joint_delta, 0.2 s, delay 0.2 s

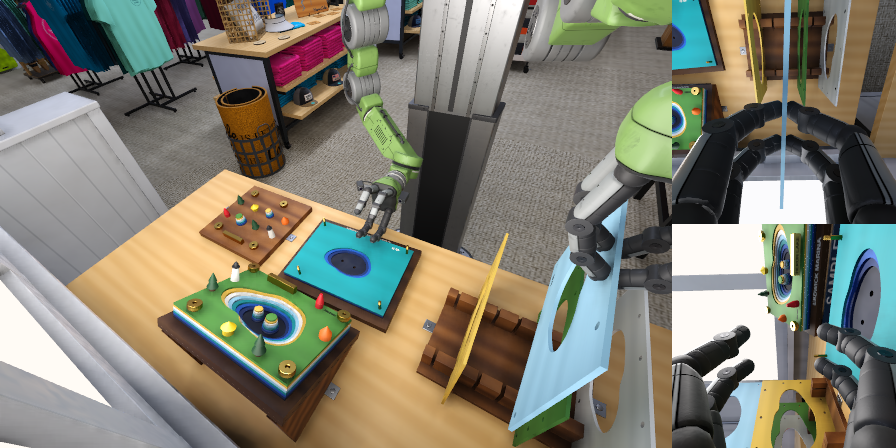R joints -55 -13 -11 96 60 62 95, 455 -10 123, 100 6 0, 0 0 -100, 61, tips 19 -38 147, 18 39 147, -18 38 147, -18 -39 147. L joints 14 45 64 7 113 157 6, 623 330 398, -1 -1 -100, 5 100 -1, 0, tips 18 7 145, 18 -7 146, -18 -7 145, -18 7 146. Torso joints 835. Base. Camera 873 235 622, -55 -44 -71, -54 83 -10

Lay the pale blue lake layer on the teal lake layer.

R500499501502502499499501t500500500i500500500m500500500r500500500 L379467548495479523291500t500481489i500529482m500528483r500470482 T499 B500500500
